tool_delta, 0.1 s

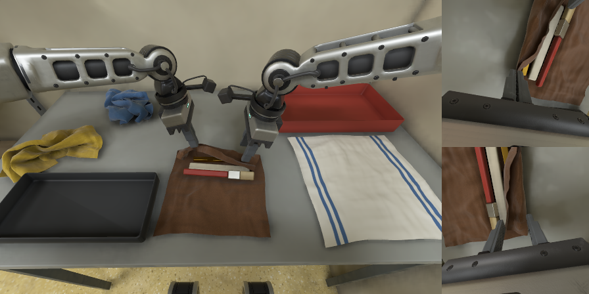R 62 362 309, -21 98 0, 0 0 100, 40. L -73 368 343, 24 96 -11, 0 -12 -99, 2. Base. Head 0 49. Camera 417, 0 75 66, 100 0 0

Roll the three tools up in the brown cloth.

R500500500 L498490505496500499502 B500500500 E500501
